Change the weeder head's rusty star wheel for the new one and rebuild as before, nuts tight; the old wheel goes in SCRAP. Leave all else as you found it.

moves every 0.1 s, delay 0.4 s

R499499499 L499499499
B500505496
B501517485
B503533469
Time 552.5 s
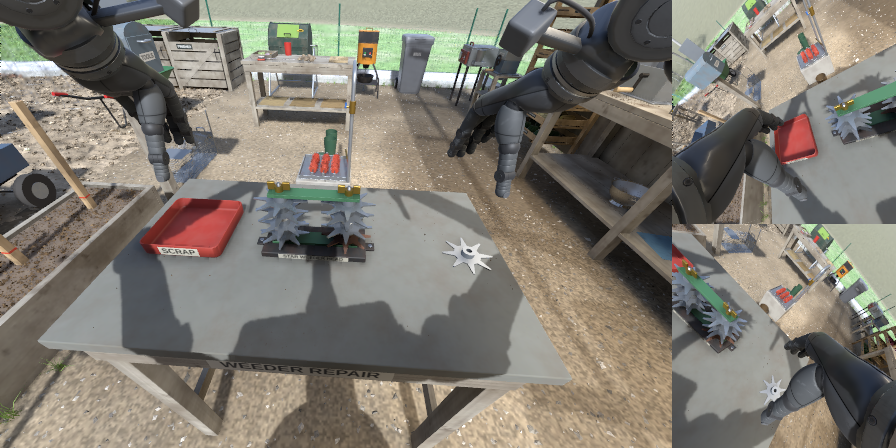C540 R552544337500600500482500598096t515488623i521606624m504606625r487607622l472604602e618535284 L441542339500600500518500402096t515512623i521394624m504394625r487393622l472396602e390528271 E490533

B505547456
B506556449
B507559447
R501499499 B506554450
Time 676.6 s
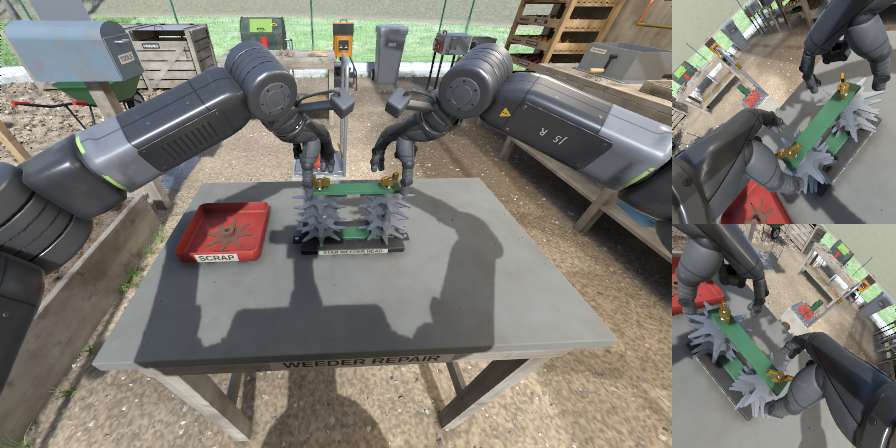C541 R527568366493600497460500592081t515498624i524595626m506594625r490540566l479540559e599539295 L490568364507600498469500405081t515501624i523405626m506405625r490460566l478461559e416542299 E497534

R499498502500503503500 L499498502500498497500
R499498502500503503500 L499498502500498497500
R499498501499503502500 L499498502499497497500
R500498501499502502500 L500498502499497497500
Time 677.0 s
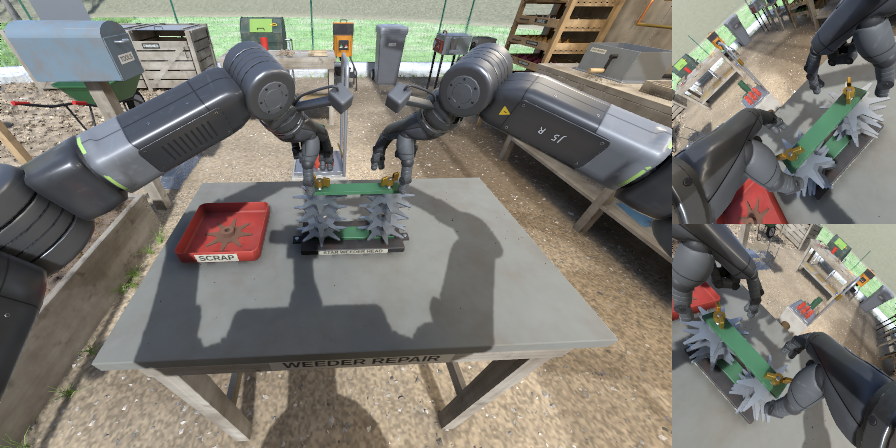C541 R526568367490599496463500593081t515498624i524595626m506594625r490540566l479540559e598539296 L490568365510599497473500404081t515501624i523405626m506405625r490460566l478461559e416543299 E497534

R500498502499502503500 L499498502500497497500
R500498502500503503500 L500499501500497498500
R499498502499503503500 L499498501500497498500
R499498502499503502500 L499499501499497497500
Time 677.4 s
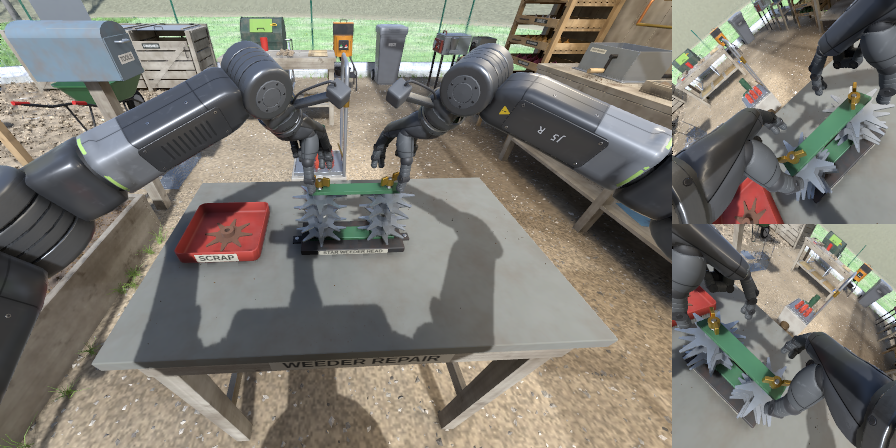C541 R526567368486599495467500594081t515498624i524595626m506594625r490540566l479540559e598540296 L490567366515599497476500403081t515501624i523405626m506405625r490460566l478461559e416543299 E497534

R499499502499503502500 L499498502499498497500
R499499502500503502500 L499499502499498497500
R499498502499503503500e499497500 L500498502500497497500
R500498502499502503500 L499498502500497497500
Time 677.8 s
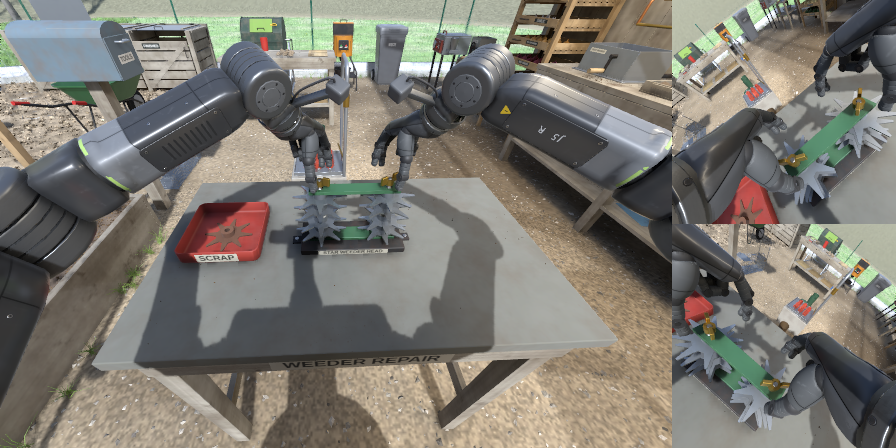C541 R526567369482598495470500596081t515498624i524595626m506594625r490540566l479540559e598540296 L491567367518598497480501402081t515501624i523405626m506405625r490460566l478461559e416544299 E497534

R500497501499502503500 L499498502500497498500
R500498501500503502500 L499498502499497498500
R497498502500503502500 L498499502499498498500
R490499502 L491498505500499498500
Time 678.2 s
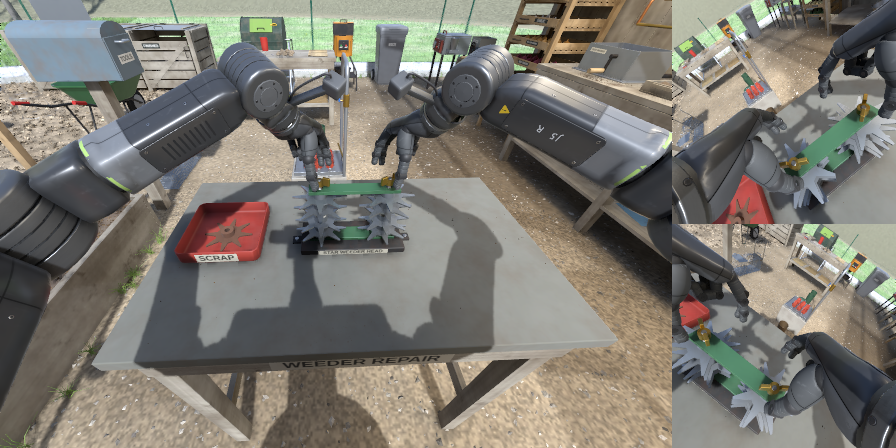C541 R526567370478597494474500597081t515498624i524595626m506594625r490540566l479540559e598540296 L491567369522597497484500401081t515501624i523405626m506405625r490460566l478461559e416545299 E497534

R483499503 L486499509
R481499507 L487499514
R485499512 L493499517
R492499517 L502499518
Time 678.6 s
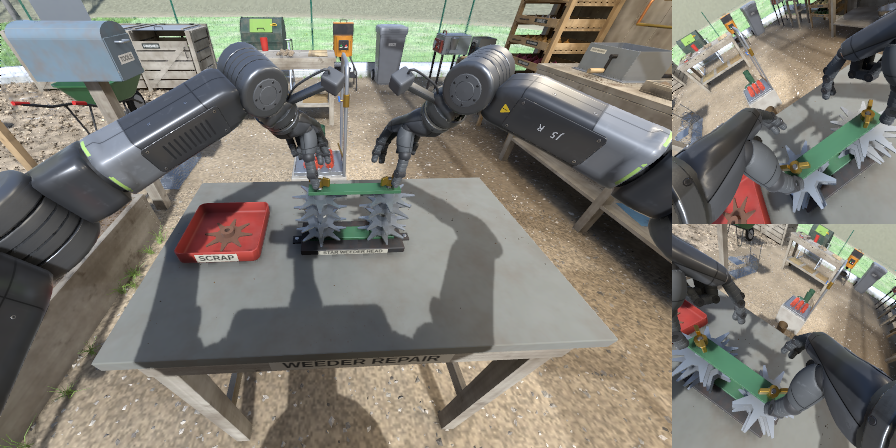C541 R525567372475597495478500597081t515498624i524595626m506594625r490540566l479540559e598539296 L490567370525597496487500401081t515501624i523405626m506405625r490460566l478461559e416545299 E497534

R499499518t503504501 L508499516
R507499518t503506501 L514499512
R513500514t501507501 L517499507t501497501e518493504
R518500508t499508501 L520499499t502496501e514494503
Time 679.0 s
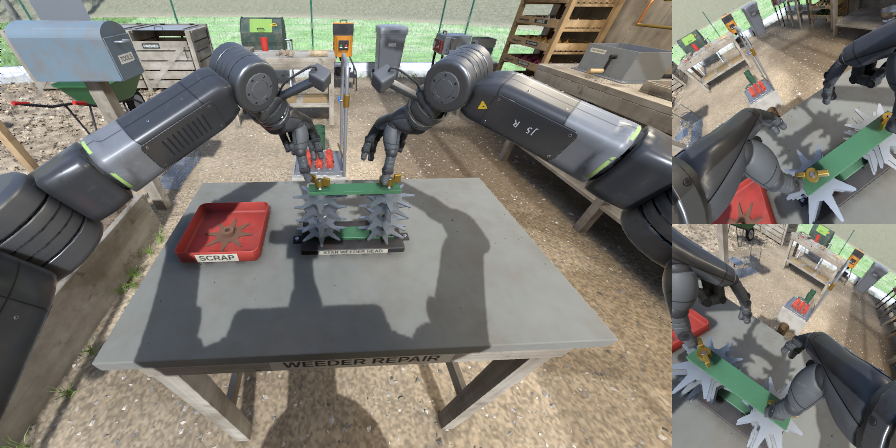C541 R519567375475597494477500597085t513495624i524595626m506594625r490540566l479540559e592539299 L487567376526597496487500401083t515503624i523405626m506405625r490460566l478461559e417546300 E497534

R521499500 L519499492
R521499492t496504501 L516499485t505496501
R517499485t495502500 L511499480
R510499480t494499500 L504499477t507501501
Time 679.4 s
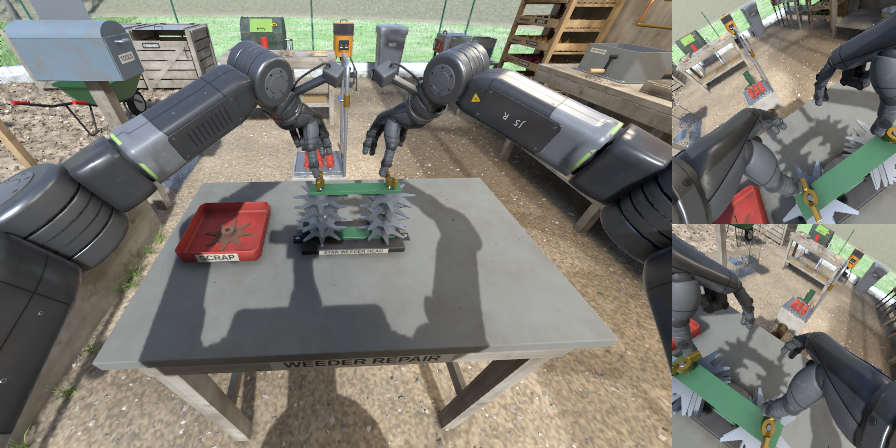C541 R521567381475597494478500597083t518496624i524595626m506594625r490540566l479540559e589539301 L491567380526597496487500401084t513504624i523405626m506405625r490460566l478461559e425544302 E497534

R503499478t494496499 L496499478t506504500
R494499479t495493499 L487499483
R487499482t497491499 L481499489t501507499
R480498489t500491499 L479500496t498507499
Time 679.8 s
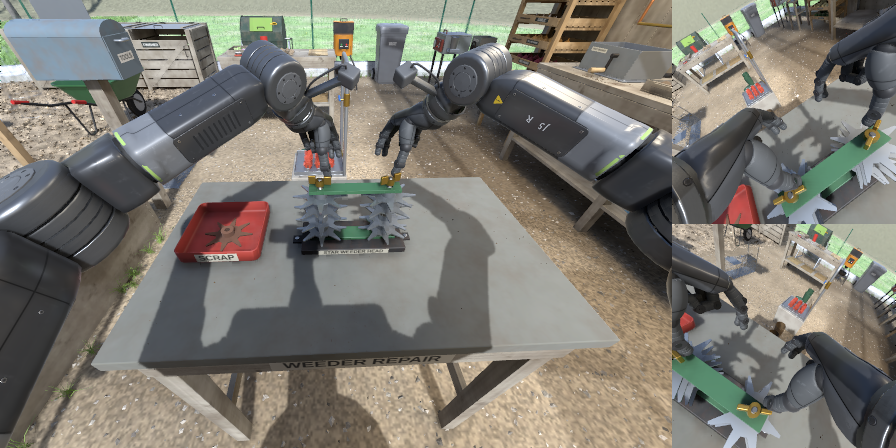C541 R529567379475597495478500598074t517506625i524595626m506594625r490540566l479540559e594540298 L497567375526597497487500401076t514496625i523405626m506405625r490460566l478461559e425543301 E497534

R478499496t503492499 L479500503t496507499
R479499504t505493499 L482500510t494506499
R482499510t507496500 L487499515t493504499
R487499516t508499500 L494499518t492500499
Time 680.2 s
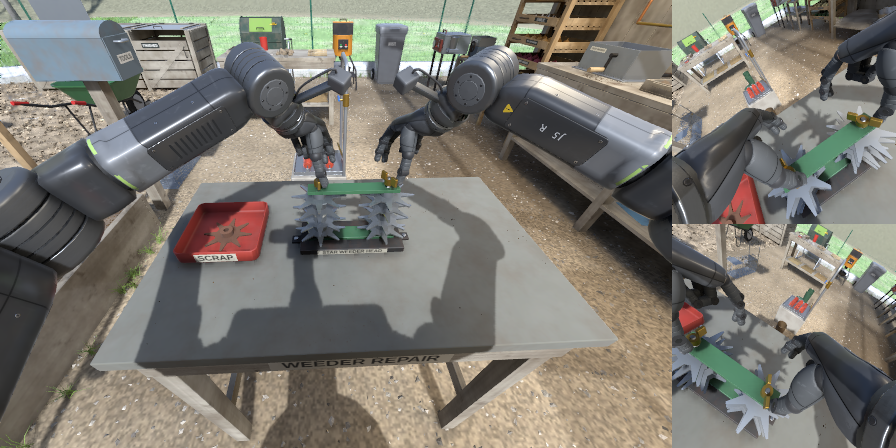C541 R526567372475597495478499598077t509502625i524595626m506594625r490540566l479540559e598540296 L492567370526597497487500401078t521498625i523405626m506405625r490460566l478461559e418544300 E497534

R493499517t508503501 L499499517
R497499512t506505501 L501499511t495495500
Rt503506501 Lt497494501
Rt501506501 Lt499494501
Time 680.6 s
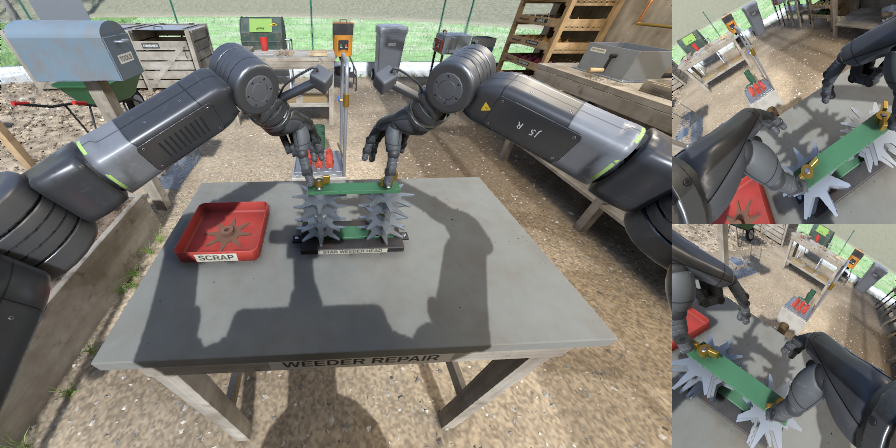C541 R520567374475597494477500597087t511492623i524595626m506594625r490540566l479540559e593540299 L487567374526597497487500401087t518507624i523405626m506405625r490460566l478461559e416545299 E497534

Rt499507501 Lt500494501
Lt501494501
R503499504t498507501 L504499503t502494501
R508499510t497506501 L511499507t502494501
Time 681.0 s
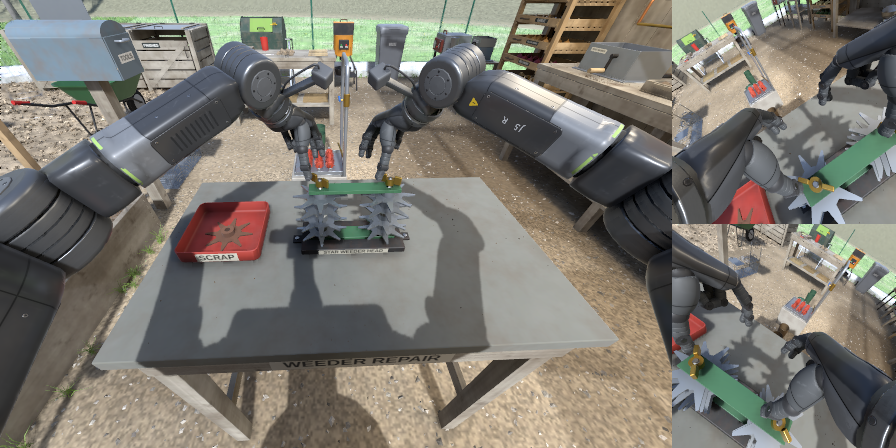C541 R519567378475597494477500597085t518494624i524595626m506594625r490540566l479540559e589540301 L487567378526597496487500401085t512505623i523405626m506405625r490460566l478461559e420545300 E497534

R514499511 L517499507t502494501
R519499508t496505501 L520499502t503494501
R521499500t495504500 L519499494t504495501
R519499492t494502500 L517499486t505496501e503497500
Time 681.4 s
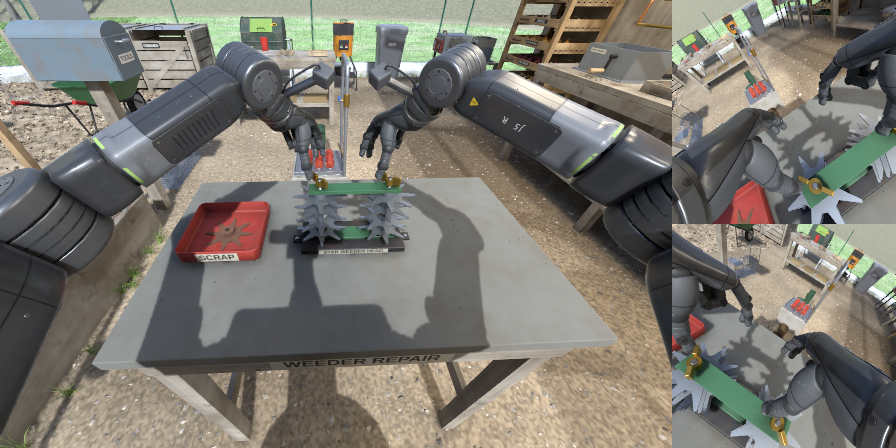C541 R520567379475597495478500597082t518498624i524595626m506594625r490540566l479540559e589540301 L488567379526597497487500401083t512503624i523405626m506405625r490460566l478461559e420545301 E497534

R514499484 L512499481t505498500e495497498
R509499480t495497499 L505499478t506501500
R501500478t496495499 L496500479t505505500
R493499480t497492499 L489499481t504507500
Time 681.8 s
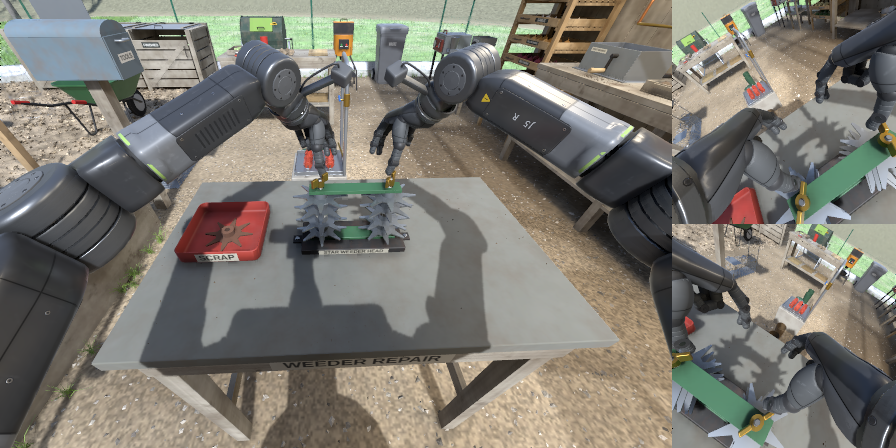C541 R526567381475597495478500598076t517504625i524595626m506594625r490540566l479540559e591540300 L495567379526597497487500401077t512498625i523405626m506405625r490460566l478461559e426544302 E497534

R486499484t499491499 L483499487t501508499
R481498489t501491499 L479499493t499508499
R478498496t503493499 L479500502t496508499
R478498503t505494500 L481500509t495507499
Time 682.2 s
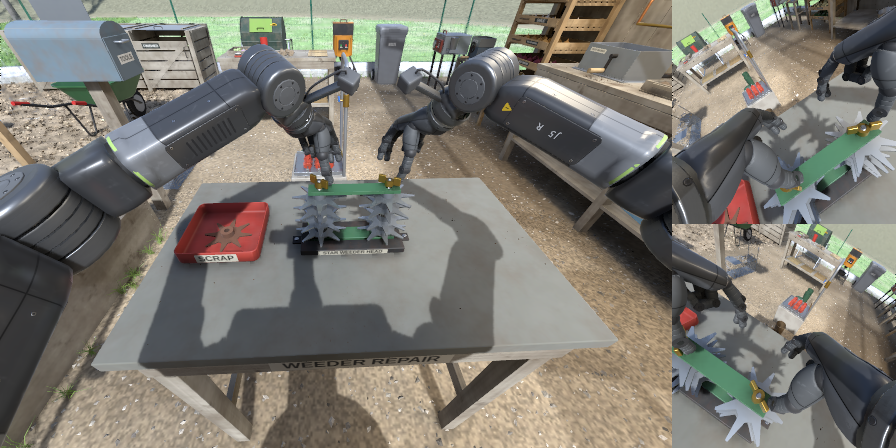C541 R529567375475597495478500598074t512505625i524595626m506594625r490540566l479540559e597541296 L496567372526597497487500401074t518494625i523405626m506405625r490460566l478461559e422544301 E497534

R482499511t507497500 L486499514t494504499
R487499517t508500501 L491499518t493501499
R496499519t507503501 L500499519t493498500
R503498519t506506501 L507499518t494496500
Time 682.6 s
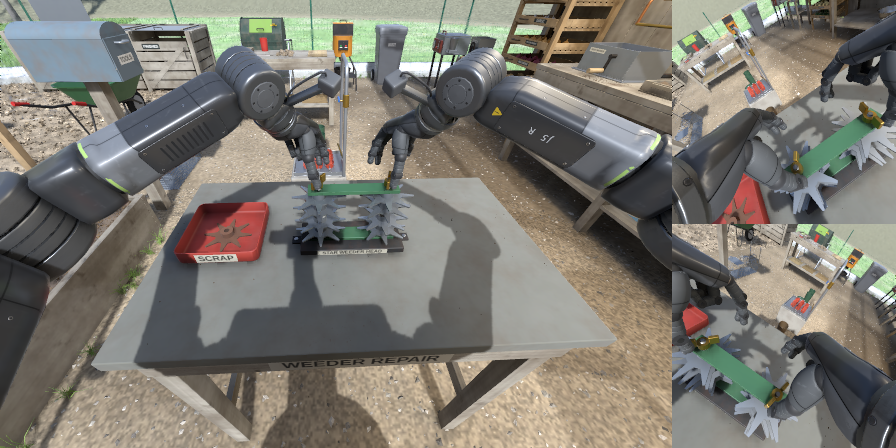C541 R522567372475597494477500597083t509496623i524595626m506594625r490540566l479540559e596541297 L489567371526597497487500401082t521503625i523405626m506405625r490460566l478461559e415545299 E497534

R511499516t503508501 L513499513t496495501
R517499511t500509501 L518499507t499494501
R520500503t497508501 L520499499t501494501
R521500496t495507501 L520499492t503493501
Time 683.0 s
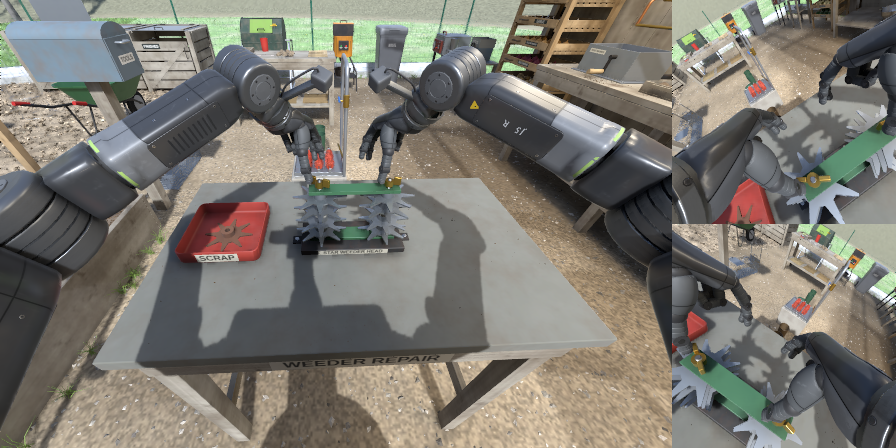C541 R519567378475597494477500597089t517491623i524595626m506594625r490540566l479540559e590540301 L487568378526597496487500401087t514507623i523405626m506405625r490460566l478461559e418545300 E497534

R518500488t494504501 L516499485t506493502
R514500482t492501500 L512499480t508495502e495498499
R506500478t492498500 L504499477t510499501
R499500477t493495499 L496499477t509503500
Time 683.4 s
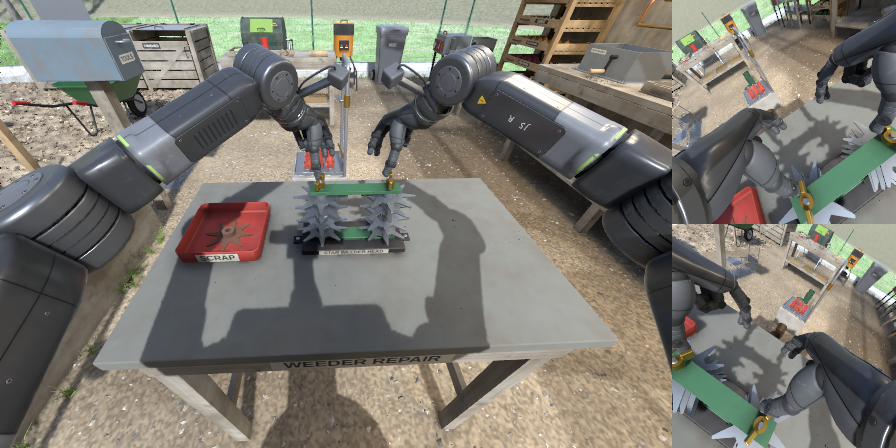C541 R525567382475597495478500597080t521500624i524595626m506594625r490540566l479540559e590541301 L494568380526597497487500401084t508504623i523405626m506405625r490460566l478461559e426545302 E497534

R490499480t496492499 L488499481t506506499
R483499485t499491499 L482499488t503508499
R479499493t501491499e491495505 L479499496t500509499
R477499500t504492499 L478500503t497508499
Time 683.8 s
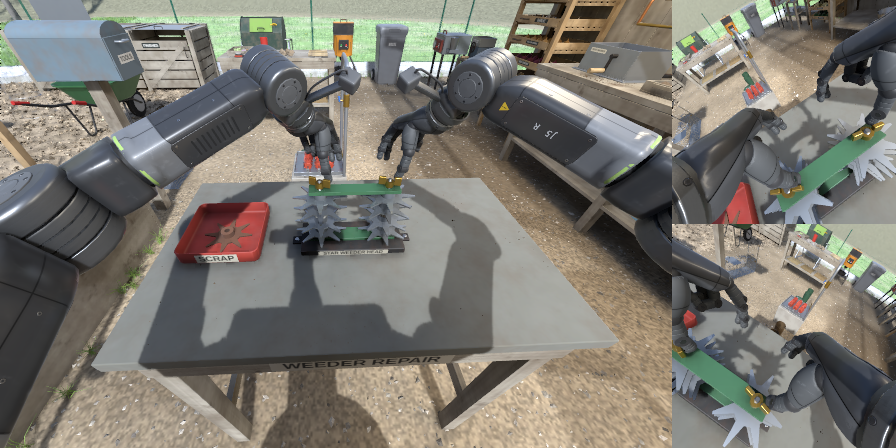C541 R529568376475597495478499598072t514507625i524595626m506594625r490540566l479540559e596542297 L496568373525597497487500401073t515493625i523405626m506405625r490460566l478461559e423544301 E497534

R480499508t506494499 L482500510t494507499
R485499514t507497500 L487499515t493504499
R493499518t508501501 L494499518t492501500
R499499519t507503501 L501499519t492498500
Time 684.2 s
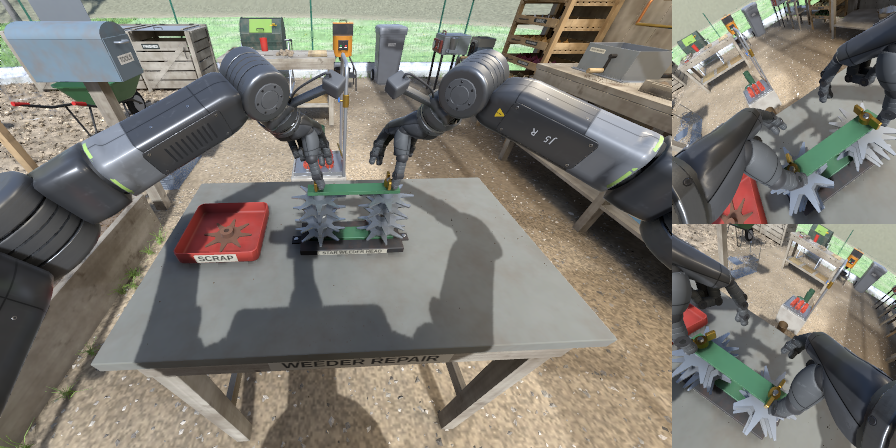C541 R523568372475597495478500597081t509499624i524595626m506594625r490540566l479540559e597541297 L490567370526597497487500401079t522499625i523405626m506405625r490460566l478461559e416545299 E497534

R507499517t505505501 L509499517t494496501
R514499514t501507501 L515499512t496494501
R519499507t499507501 L519499505t499493501
R522499499t496507501 L520499498t501491501e514495503
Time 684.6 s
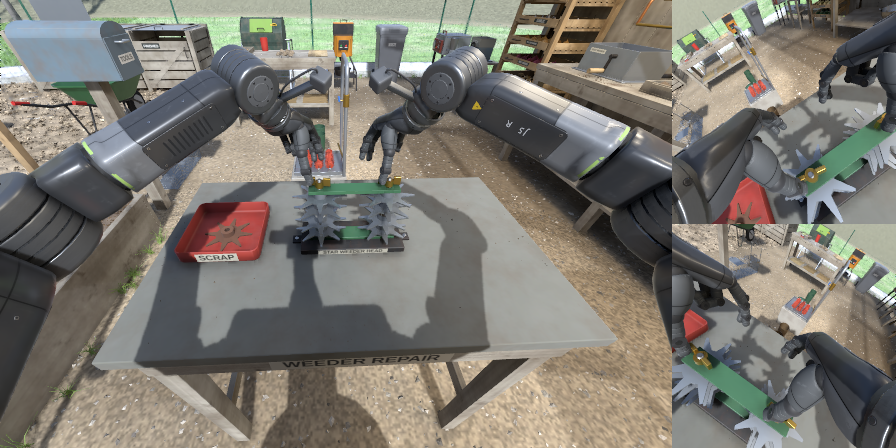C541 R519568377475597494477500597088t514492623i524595626m506594625r490540566l479540559e591540300 L487568375526597497487500401087t518507623i523405626m506405625r490460566l478461559e417546300 E497534

R520499491t494506501 L518499490t504491502
R517500485t492504501 L516499484t506493502
R511500486t491500500 L511499485t508496502
R505499490t492497499 L507500490t510500501
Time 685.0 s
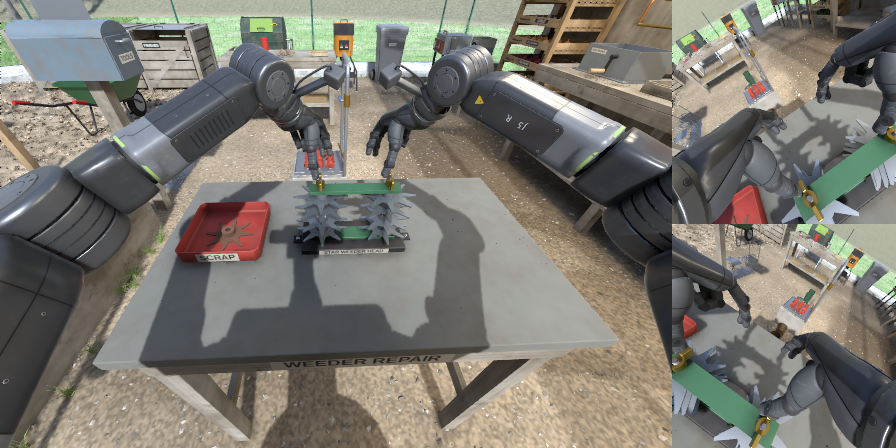C541 R524568382475597494478500597083t522497624i524595626m506594625r490540566l479540559e590540301 L492568380526597496487500401085t509506623i523405626m506405625r490460566l478461559e425545302 E497534

Rt494494499 Lt508503500
Rt497492499 Lt506505499
Rt499491499 Lt504506499
R500499498t500491499 Lt502507499
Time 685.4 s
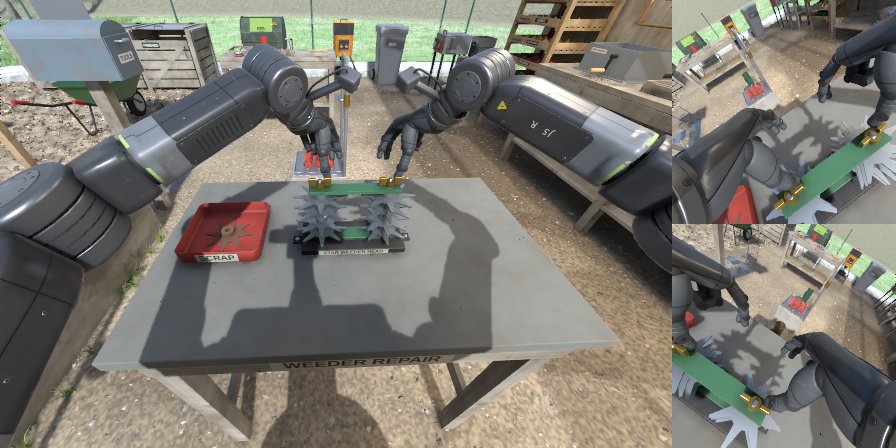C541 R530568378475597495478500598073t515506625i524595626m506594625r490540566l479540559e596541297 L497568376526597497487500401074t512495625i523405626m506405625r490460566l478461559e425544301 E497534

Lt501507499
Rt502493499 Lt500507499
Rt503495499
Lt499506499
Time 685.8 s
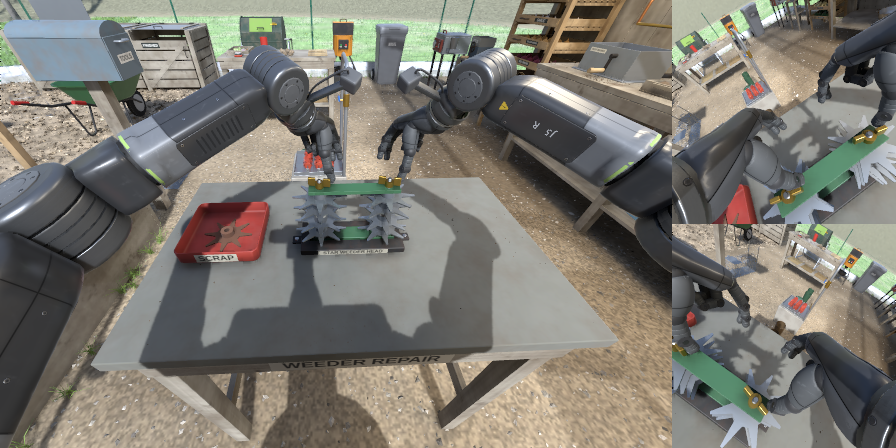C541 R530568377475597495478500597078t512502625i524595626m506594625r490540566l479540559e596541297 L497568376526597497487500401077t518497625i523405626m506405625r490460566l478461559e425544301 E497534

Rt503496499
Rt504497499 Lt498505499
hold
Rt505498500 L498498498t497504499
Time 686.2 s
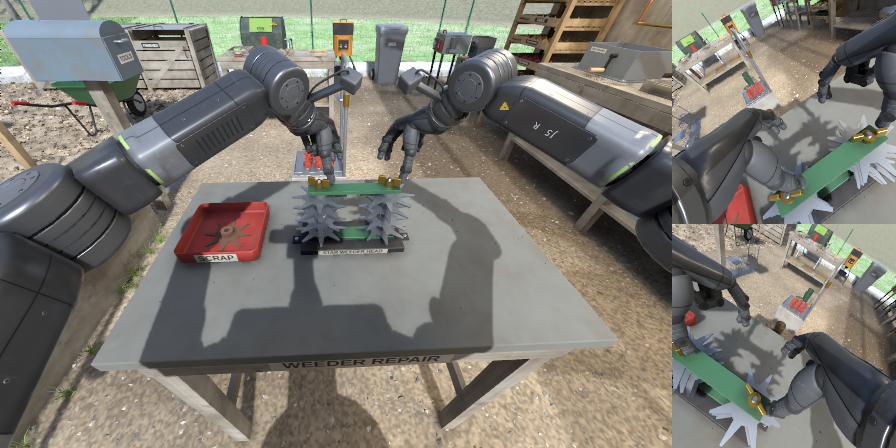C541 R530568377475597495478500597082t512498624i524595626m506594625r490540566l479540559e596541297 L497568376526597497487500401080t518500625i523405626m506405625r490460566l478461559e425544301 E497534

Rt505498500
Lt497504499
Rt505499500 Lt497503499
hold
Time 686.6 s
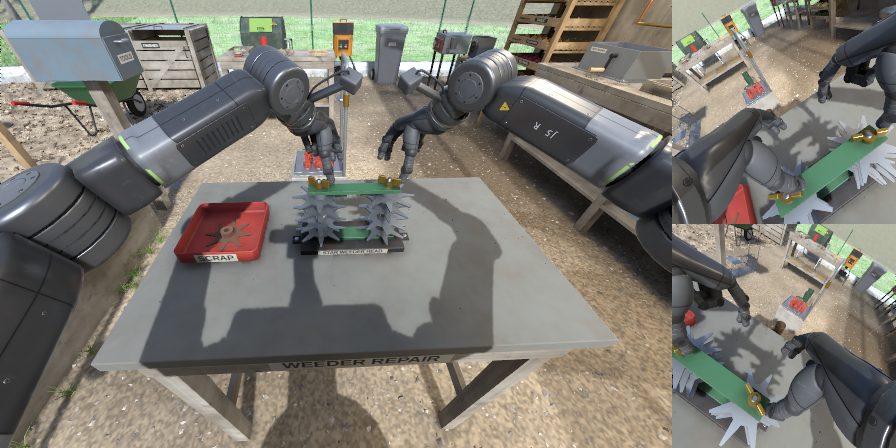C541 R530568377475597495477500597083t513497623i524595626m506594625r490540566l479540559e596541297 L497568376526597497487500401082t517502624i523405626m506405625r490460566l478461559e425544301 E497534

Rt505500500 Lt496503500
R497498495 L497499494
R496499489 L496500487
R493499485t504500501 L491500483
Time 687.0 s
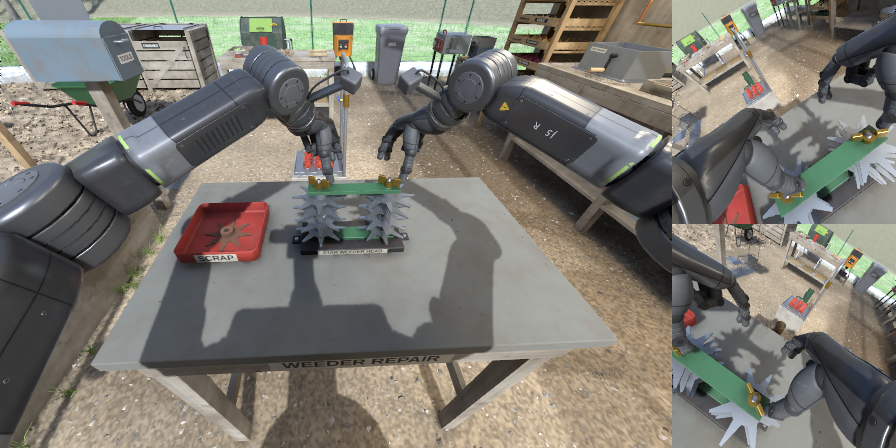C541 R530568377475597495477500597083t514497624i524595626m506594625r490540566l479540559e596541297 L497568376526597497487500401082t516502624i523405626m506405625r490460566l478461559e425544301 E497534

R490499485 L487500483t497503499
R487499488 L483499489
R485500493 L481499496
R484500497t503498500 L481500503
